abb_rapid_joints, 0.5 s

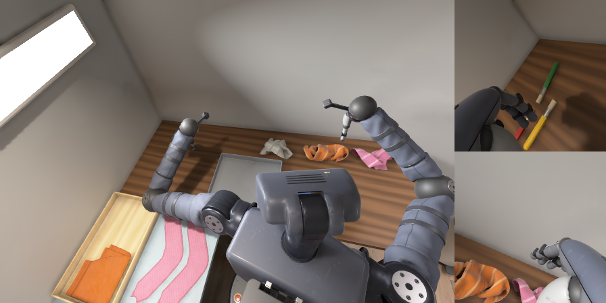R joints 85 16 -60 91 49 -103 58, 600 -36 274, 0 0 -100, 100 0 0, 96, tips 15 -12 123, 21 106 124, 4 106 125, -13 107 122, -28 104 102. L joints -21 66 46 117 39 -111 69, 350 599 169, 0 0 -100, -25 -97 0, 47, tips 15 -15 125, 24 -77 125, 6 -77 125, -10 -40 66, -21 -39 60. Torso joints 616. Base. Camera -122 11 972, 49 38 -78, 46 -88 -14
T_ROB_R: MoveAbsJ [85.3,16.5,-59.5,90.6,49.3,-102.9,58.3], vmax, fine, tool0;
T_ROB_R: g_MoveTo 96.0;
T_ROB_R: Set_thumb [14.9,-12.0,123.1];
T_ROB_R: Set_index [21.1,105.6,124.2];
T_ROB_R: Set_middle [3.9,106.3,125.3];
T_ROB_R: Set_ring [-12.5,106.7,121.6];
T_ROB_R: Set_little [-28.2,104.3,102.2];
T_ROB_L: MoveAbsJ [-21.5,65.9,45.6,117.2,38.5,-110.9,68.8], vmax, fine, tool0;
T_ROB_L: g_MoveTo 47.4;
T_ROB_L: Set_thumb [15.2,-14.6,124.6];
T_ROB_L: Set_index [23.6,-77.2,125.2];
T_ROB_L: Set_middle [6.4,-77.0,125.3];
T_ROB_L: Set_ring [-9.9,-40.2,66.1];
T_ROB_L: Set_little [-21.4,-39.1,59.5];
Set_torso [616.2];
Set_base [0.0,0.0,0.0];

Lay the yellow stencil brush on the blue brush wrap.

T_ROB_R: MoveAbsJ [85.2,16.5,-59.6,90.6,49.2,-102.8,58.3], vmax, fine, tool0;
T_ROB_L: MoveAbsJ [-22.8,64.8,41.2,104.9,31.4,-107.2,78.5], vmax, fine, tool0;
T_ROB_L: g_MoveTo 30.5;
T_ROB_L: Set_thumb [15.3,-24.0,123.8];
T_ROB_L: Set_index [23.6,-72.1,124.8];
T_ROB_L: Set_middle [6.4,-71.6,124.4];
T_ROB_L: Set_ring [-9.9,-40.2,63.8];
T_ROB_L: Set_little [-20.9,-39.1,58.3];
Set_torso [617.2];
